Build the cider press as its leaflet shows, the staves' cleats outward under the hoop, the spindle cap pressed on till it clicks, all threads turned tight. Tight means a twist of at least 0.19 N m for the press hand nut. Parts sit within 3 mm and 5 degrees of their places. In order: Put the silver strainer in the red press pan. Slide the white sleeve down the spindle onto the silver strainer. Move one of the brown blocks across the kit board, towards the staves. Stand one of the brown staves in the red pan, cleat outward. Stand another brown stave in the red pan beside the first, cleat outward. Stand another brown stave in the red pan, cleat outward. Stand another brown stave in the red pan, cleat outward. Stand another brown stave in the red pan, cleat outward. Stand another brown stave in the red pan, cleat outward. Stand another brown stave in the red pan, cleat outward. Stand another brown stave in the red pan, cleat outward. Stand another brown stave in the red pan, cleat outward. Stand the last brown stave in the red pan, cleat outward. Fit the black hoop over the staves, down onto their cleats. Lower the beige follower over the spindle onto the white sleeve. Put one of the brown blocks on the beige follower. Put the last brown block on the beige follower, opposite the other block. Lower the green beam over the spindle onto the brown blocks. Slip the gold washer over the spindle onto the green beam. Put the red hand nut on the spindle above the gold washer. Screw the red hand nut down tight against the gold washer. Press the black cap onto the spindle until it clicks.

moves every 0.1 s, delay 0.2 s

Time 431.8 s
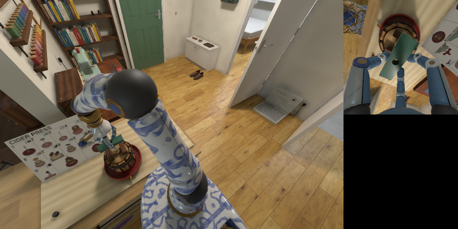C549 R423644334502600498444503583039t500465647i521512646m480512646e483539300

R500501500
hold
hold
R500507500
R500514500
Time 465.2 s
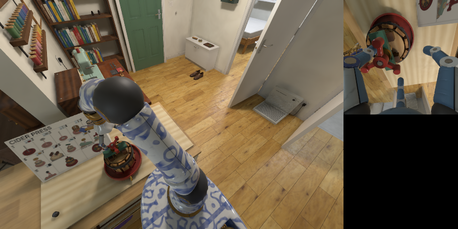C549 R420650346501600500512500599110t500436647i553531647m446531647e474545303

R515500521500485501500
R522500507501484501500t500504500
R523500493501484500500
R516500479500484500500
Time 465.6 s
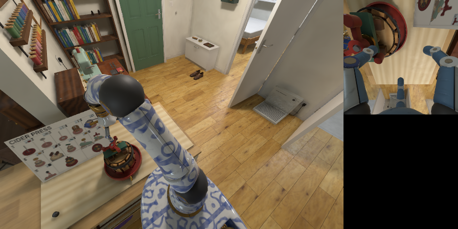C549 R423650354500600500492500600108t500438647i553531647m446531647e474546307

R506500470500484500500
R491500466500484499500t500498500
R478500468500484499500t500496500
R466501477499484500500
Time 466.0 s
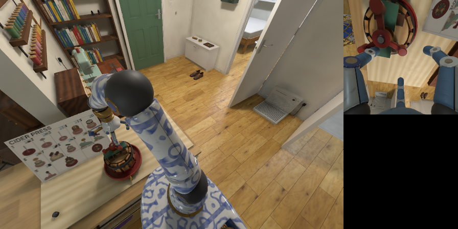C549 R427651344500600501466499594106t500442647i553531647m446531647e480541303

R461501489499484500500t500496500
R463501503500484500500
R469500515500485500500
R482500523500485501500
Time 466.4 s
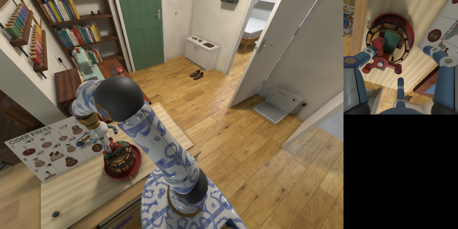C549 R412651338501600500444500583110t500435647i554531647m446531647e472546304

R495500527500484501500t500503500
R510500522500484501500
R521501513500484500500t500504500
R526500498501484500500
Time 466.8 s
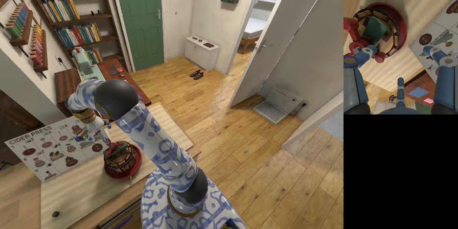C549 R408651347501600500428501570110t500436646i554531647m446531647e469550309

R526500483500484500500
R518500470500484500500
R507500462500484500500t500497500
R492500461500484499500t500496500
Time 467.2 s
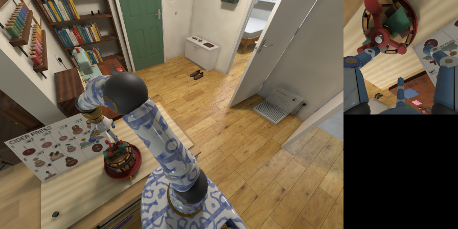C549 R418651344500600500414500551106t500441647i554531647m446531647e476546309

R480500464499484499500
R470500476499484499500
R467501488500484500500
R469501503500484501500t500501500
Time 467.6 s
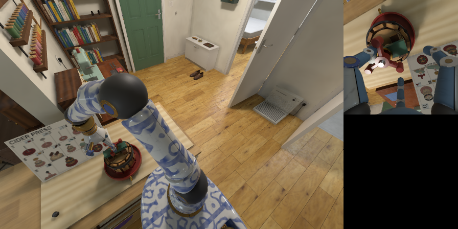C549 R412651328501600500404501526110t500436646i554531647m446531647e475544304

R477500514500484500500t500502500
R491500522500485500500t500503501
R505500523500485501500t500504501
R520500517500484501500t500503500
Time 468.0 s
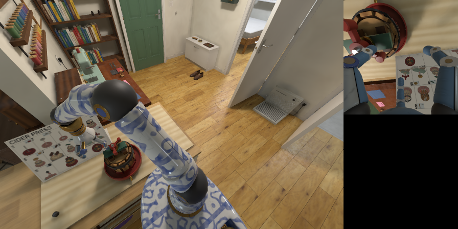C549 R402652331501600500400501506110t500435646i554531647m446531647e469549307

R529500507500483500500
R532500492500484500500
R531500479500484500500t500496500
R523500467500484499500t500495500
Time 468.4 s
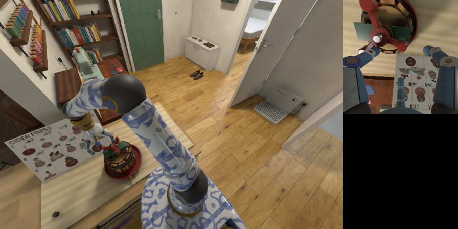C549 R412652335500600500402500479106t500442647i554531647m446531647e476546310

R511500461500484499500
R495500461500484499500t500497500
R484500467499485499500
R476501480499485500500t500501500
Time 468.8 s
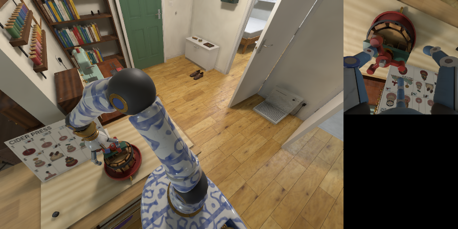C549 R417652321500600501410501456110t500435647i554531647m446531647e481541304

R474501493499484500500t500503500
R478500508500484500500
R486500518500484500500t500504500
R500500524500484501500t500503500
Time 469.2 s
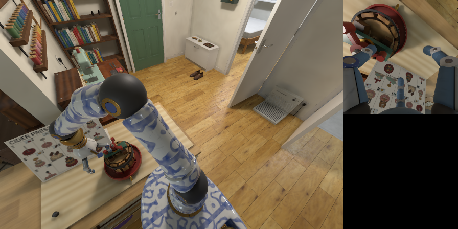C549 R408652317501600500422501437110t500436647i554531647m446531647e475545306

R515501525500484501500
R529500519500484500500
R536500508500484500500
R538500493501484500500t500497500
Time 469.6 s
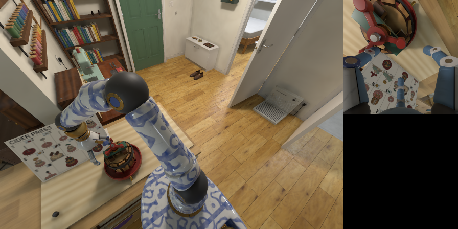C549 R412653326500600500440500420106t500441647i554531647m446531647e479545311

R535500482501485499500t500497500
R522500485500491499500t500497500
R508500494
hold
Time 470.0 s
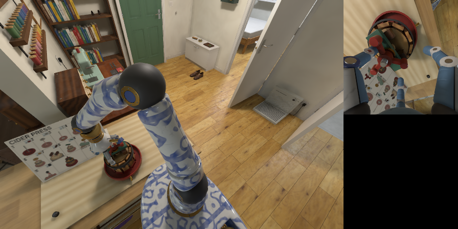C549 R425653322500600501456501410108t500438647i554531647m446531647e486540308

hold
hold
hold
R500499504t500501500i496497500m504498500
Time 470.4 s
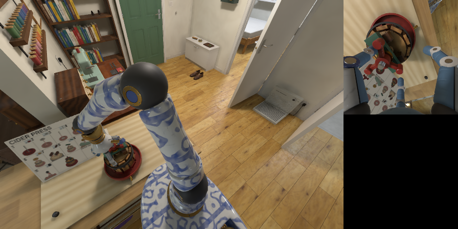C549 R426653321500600500457501410109t500437647i554531647m446531647e487539307

R499499509i491495500m509495500
R499499514t500501500i490494500m509495500
R499500517i490494500m510495500
R499500517i490494500m510494500
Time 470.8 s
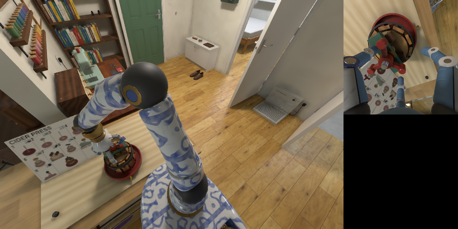C549 R426652324500600500457500410097t500438647i546527647m453527647e487540308

R499500516i490494500m510494500
R500499511i490494500m510494500
R500499507t500505500i497498500m504498500
Rt500511500i495497499m506497499
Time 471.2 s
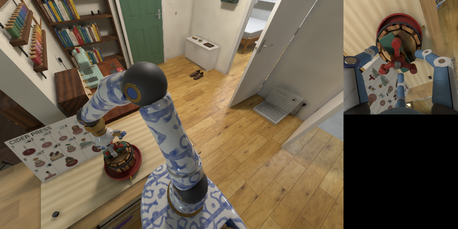C549 R425652331501600500457500410079t500438647i535520647m464520647e487541311

Rt500506500i498499500m503499500
Rt500507500i496498500m505497500
R500500500t500510500m503498500
Rt500512500
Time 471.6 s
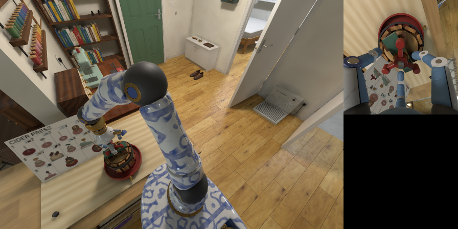C549 R425652331501600500456500410067t500447647i531518647m469518647e487541311

Rt500512500
Rt500512500
R500500500500504500500t500504499i493496498m507496498
R500500500500516500500t500500499i499500500m500499500
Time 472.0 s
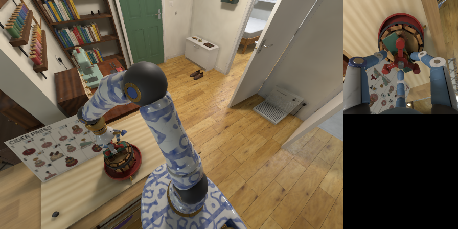C549 R425652331500600500456501410054t500462647i529517647m471517647e487541311

R500500500500527500500t500501500i499500500m500499500
R500500499500532500500t500508499i495497498m505497498
R500500500500533500500t500513497i487492495m513493495
R500500500500533500500t500501501i503501501m497502501
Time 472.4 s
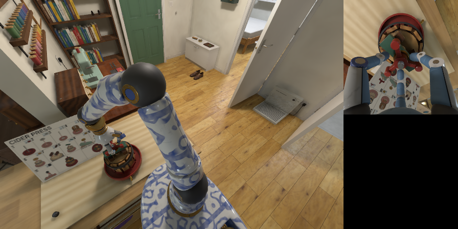C549 R425653331501600500429501429046t500466646i526515646m474514646e486541310

R500499500500533501500
R501499500500532501500t500495502i509507503m490505503
R501500500500532500500i506505501m494503501
R500501500500533500500t500499500i503503501
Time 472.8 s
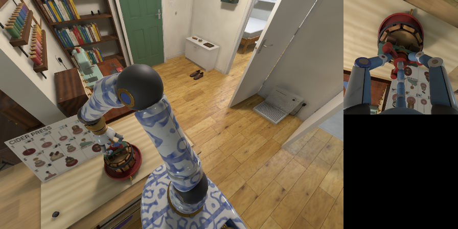C549 R425652331500600500405500470048t500468647i528515647m473516647e485540307

R500500500500531500500i500501500
R500500500500527500500i498499500m501499500
R500500500500522500500
R500500500500521500500
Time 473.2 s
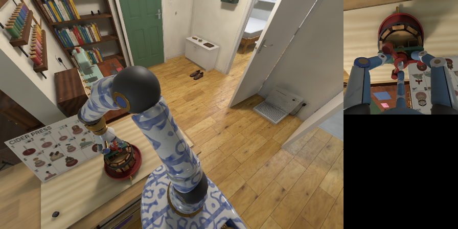C549 R425653331501600501400500510053t500467647i530517647m470518647e484540305

R500500500500520500500
R500500500500517500500
R500500500500514500500
R500499500500513500500
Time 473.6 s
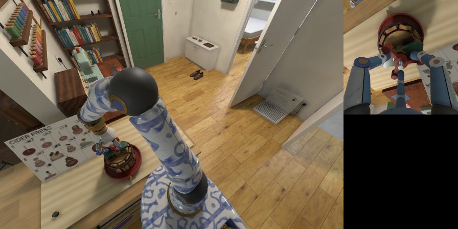C549 R425653331501600500409501542051t500467647i529516647m471517647e482540303

R500499500500513501500
R500500500500514501500t500501499i499501499
R500500499500514500500i498501499
R500500499500514500500
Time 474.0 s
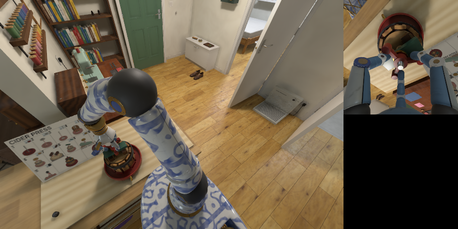C549 R425653332500600500419500559051t500467647i530516647m472518647e482540302

R500499500500513500500i498502500m500498500
R500499500500509500500
R499499500500506500500t500501500m500497499
R500500500500499500500i497502499m499497499
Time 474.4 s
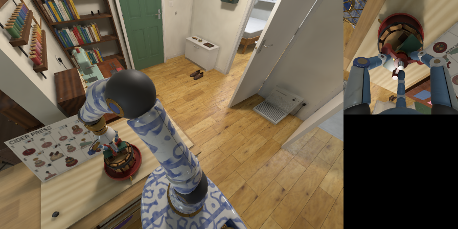C549 R425653332501600500430500571051t500467646i530516647m472518647e482540301

hold
Rm499497500
Ri498502500
hold
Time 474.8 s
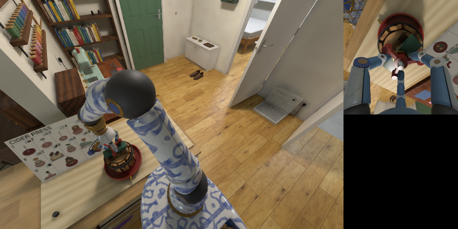C549 R425653332501600500429500570050t500467646i529516646m471517646e481540302

R500499500500501500500t500500501
R500499500500503500500
R500500500500505500500m500497500
Rt500501500i497502500
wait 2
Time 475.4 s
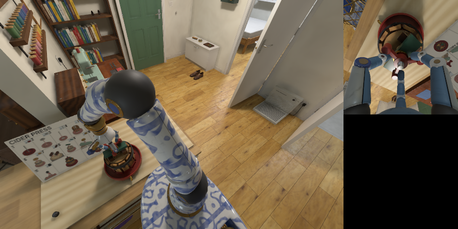C549 R425653332501600500432500573050t500467647i529516646m472517647e481540301

R500499500500495501500t500497499i500504500m497498499
R500498500500489501500t500496499i501505500m495499499
R501497500500486500500t500495499i502505500
R501495500500485500500t500498500i503502500m497502500
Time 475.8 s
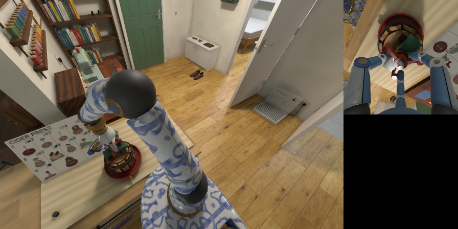C549 R425653331500600500428500569052t500466647i529518647m470516646e482540301

R500487500500489500500i503499500m500502501
R499478499500495500500i502498500m501502501
R494476493500498500500i501498500
R487479486
